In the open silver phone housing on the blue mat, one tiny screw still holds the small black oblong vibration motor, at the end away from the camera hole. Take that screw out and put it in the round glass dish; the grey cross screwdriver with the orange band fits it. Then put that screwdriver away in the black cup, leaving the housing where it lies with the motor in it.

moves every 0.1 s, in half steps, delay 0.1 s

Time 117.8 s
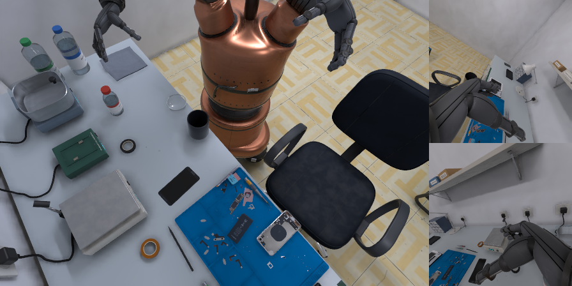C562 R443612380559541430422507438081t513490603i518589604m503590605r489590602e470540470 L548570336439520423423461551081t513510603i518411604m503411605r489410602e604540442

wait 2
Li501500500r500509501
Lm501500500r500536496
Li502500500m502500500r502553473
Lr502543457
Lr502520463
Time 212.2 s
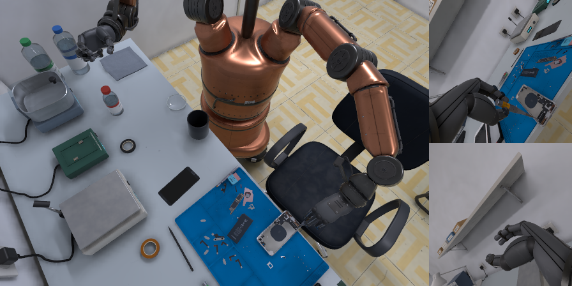C562 R438601362549484414413487453030t513518605i520560605m505560605r491534555e464564463 L572667282484597481584524548006t507470602i518453605m505451606r492474562e598619375

L502500500
L500502500
L500504500
hold
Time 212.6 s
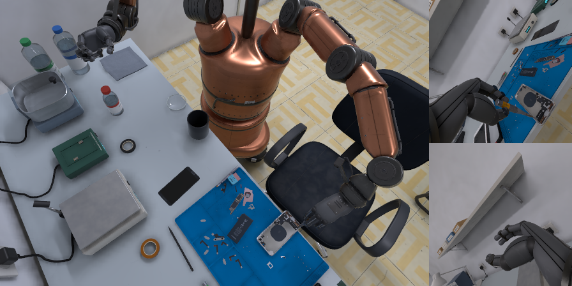C562 R438601362549484414413487453030t513518605i520560605m505560605r491534555e464564463 L572668282484597481585523548006t507470602i518453605m505451606r492474562e597620375

hold
hold
L500502500
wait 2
L500498500
L500494500
hold
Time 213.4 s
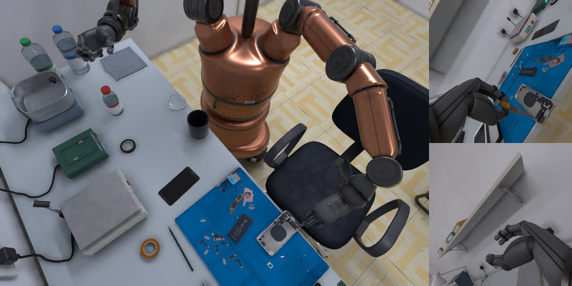C562 R438601362549484414413487453030t513518605i520560605m505560605r491534555e464564463 L572668282484597481585523548006t507470602i518453605m505451606r492474562e597620375

L500498500
hold
hold
L500502500
L500504500
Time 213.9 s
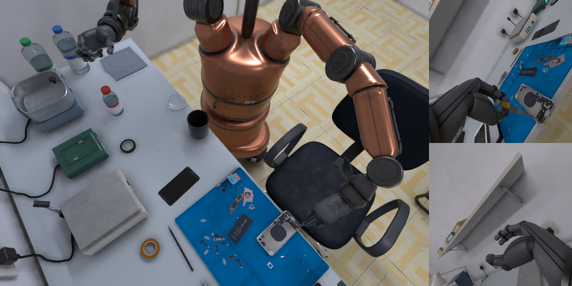C562 R438601362549484414413487453030t513518605i520560605m505560605r491534555e464564463 L572668282484597481585523548006t507470602i518453605m505451606r492474562e597621375

hold
hold
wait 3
L499502496504482499500
L498502491508466500500
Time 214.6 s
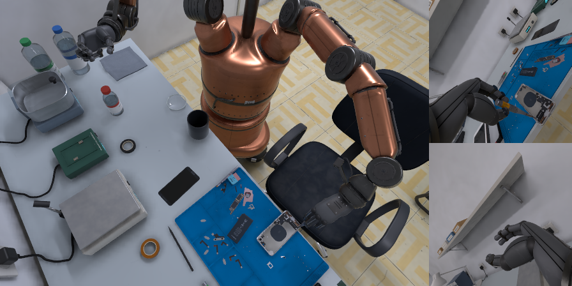C562 R438601362549484414413487453030t513518605i520560605m505560605r491534555e464564463 L572668282484597481585523548006t507470602i518453605m505451606r492474562e597621375

L499500494508460500500
L499502496504462501500
L498502500500464500500
L498502502500464500500
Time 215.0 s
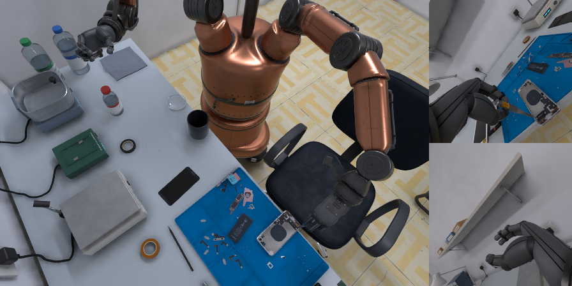C562 R438601362549484414413487453030t513518605i520560605m505560605r491534555e464564463 L572668280488598482569521569005t507470602i518453605m505451606r492474562e597610378

L500502500500466500500
L498502500500468500500
L498502500500470500500
L498502500500470498500
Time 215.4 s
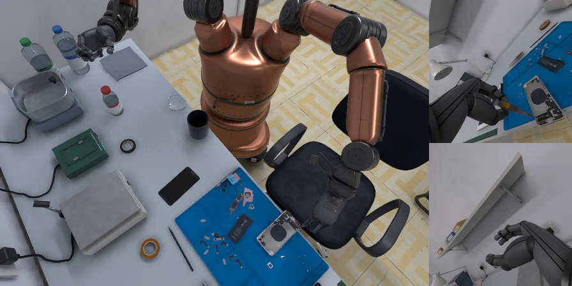C562 R438601362549484414413487453030t513518605i520560605m505560605r491534555e464564463 L571668280493598480549521584005t507470602i518453605m505451606r492474562e594602381

L498502500500470498500
L498502500500470500500
L498502500500470500500
L498502500500470500500
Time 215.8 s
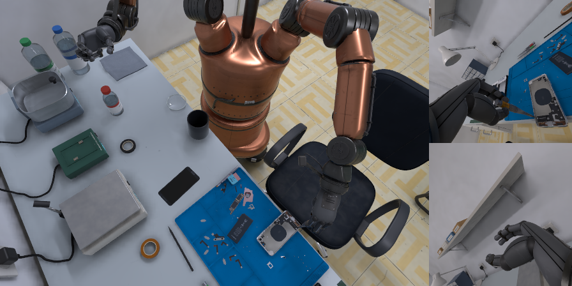C562 R438601362549484414413487453030t513518605i520560605m505560605r491534555e464564463 L572668280498598479529521593005t507470602i518453605m505451606r492474562e586597382

L496502501502470500500
L496502501502470500500
L496502499500470500500
L496504499500468498500
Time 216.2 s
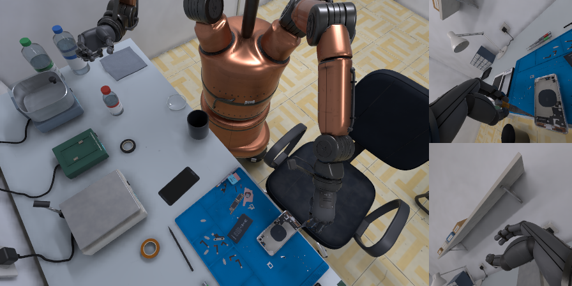C562 R438601362549484414413487453030t513518605i520560605m505560605r491534555e464564463 L572668281502598480508520598005t507470602i518453605m505451606r492474562e572596384

L496504499500466498500
L494502499500466500500
L494502499500464500500
L496502499500462500500
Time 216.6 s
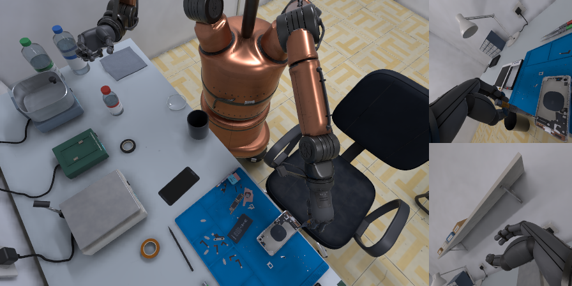C562 R437601362549484414413487453030t513518605i520560605m505560605r491534555e464564463 L572668280508598481483521596005t507470602i518453605m505451606r492474562e554602385

L494502499500460500500
L495502497500458500500
L495502497500456498500
L494502499502454498500
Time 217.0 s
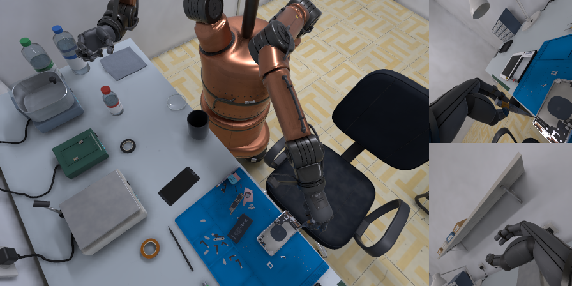C562 R438601362549484414413487453030t513518605i520560605m505560605r491534555e464564463 L572668280513598483455521587005t507470602i518453605m505451606r492474562e542616385

L496502501500452500500
L498502502498452502500
L500502508491452502500
L503504515487454503500
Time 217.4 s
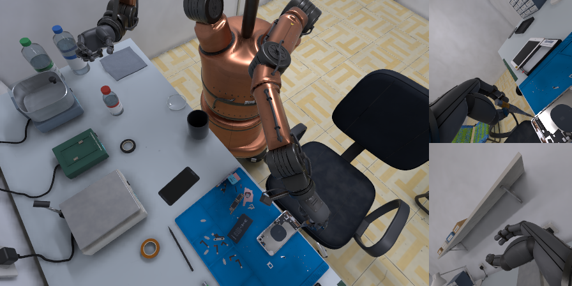C562 R437601362549484414413487453030t513518605i520560605m505560605r491534555e464564463 L571668280518598489428521566005t507470602i518453605m505451606r492474562e545628381

L500504510489470502500
L499502504
hold
hold
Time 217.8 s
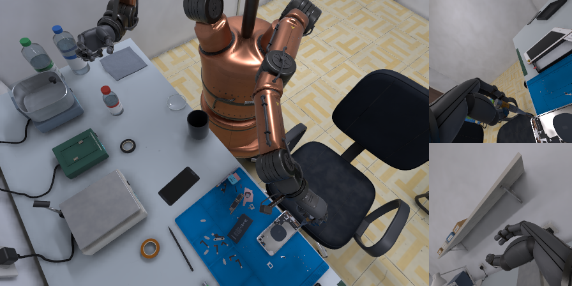C562 R438601362549484414413487453030t513518605i520560605m505560605r491534555e464564463 L571668282520597486415525547005t507470602i518453605m505451606r492474562e549632378

L500498500
L500492498502506500500
L500492492506528499500
L498494489511550498500e457472525
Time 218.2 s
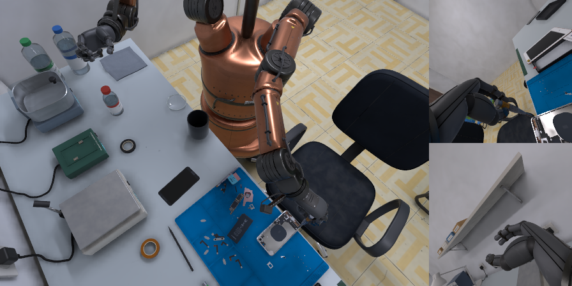C562 R438601362549485414413487453030t513518605i520560605m505560605r491534555e464564463 L571668282520597487416524549006t507470602i518453605m505451606r492474562e548631379

L498496489511564496500e464458525
L501496494507570497500e478434526
L506498499502574500500
L505500505500572500500
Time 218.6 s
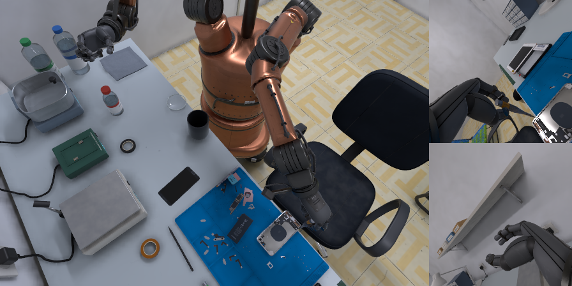C562 R438601362549484414413487453030t513518605i520560605m505560605r491534555e464564463 L571667280515598486445520581006t507470602i518453605m505451606r492474562e541621384

L503500505498568500500
L502500502500564500500
L502498500500564500500e638444486
L502496500500568500500
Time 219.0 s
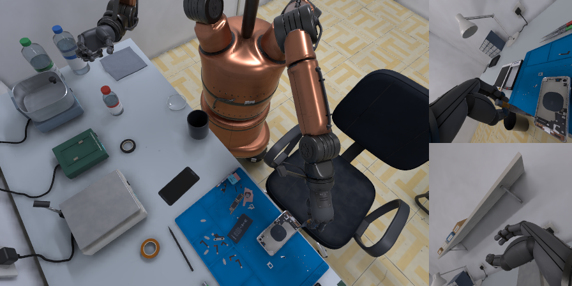C562 R438601362549484414413487453030t513518605i520560605m505560605r491534555e464564463 L571668281506598481492520598006t507470602i518453605m505451606r492474562e559599385

L504494499498572500500
L507494497498580500500e612534478
L509496498498588500500
L507500504496582501500
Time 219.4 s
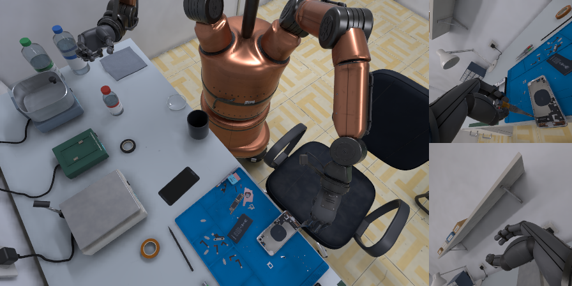C562 R438600362549484414413487453030t513518605i520560605m505560605r491534555e464564463 L571667280496598480543520588006t507470602i518453605m505451606r492474562e586599381

L508502508494574501500
L506504510494560501500
L505506507496534499500
L501506504
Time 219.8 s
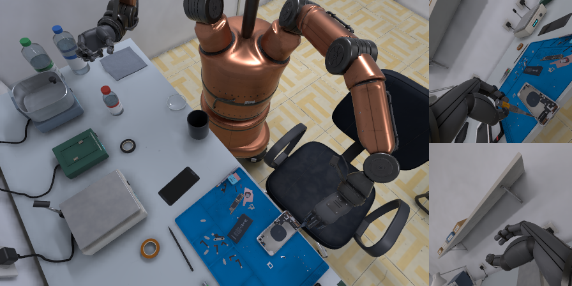C562 R438601362549485414413487453030t513518605i520560605m505560605r491534555e464564463 L571667281485597481582523552006t507470602i518453605m505451606r492474562e594616375

hold
L502502500
L502504500
L502506500
